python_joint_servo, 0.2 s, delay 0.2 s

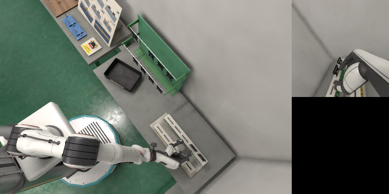R joints 46 53 110 12 -62 92, 621 -472 114, 90 -2 -44, -2 -100 1, 28, tips 21 32 177, 22 101 178, 9 61 105, -14 57 94, -30 56 85. Torso joints 578. Base. Camera 434 -340 1186, 18 22 -96, 79 -61 0
arm.servo_j([0.797, 0.918, 1.925, 0.204, -1.079, 1.597])
arm.gripper.move(0.028)
arm.move_thumb(0.021, 0.032, 0.177)
arm.move_index(0.022, 0.101, 0.178)
arm.move_middle(0.009, 0.061, 0.105)
arm.move_ring(-0.014, 0.057, 0.094)
arm.move_little(-0.030, 0.056, 0.085)
torso.move(0.578)
base.move(0.000, 0.000, 0.000)

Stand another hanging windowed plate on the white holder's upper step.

arm.servo_j([0.614, 0.794, 2.119, 0.447, -1.173, 1.569])
arm.move_middle(0.009, 0.062, 0.105)
arm.move_ring(-0.014, 0.058, 0.093)
arm.move_little(-0.030, 0.056, 0.084)
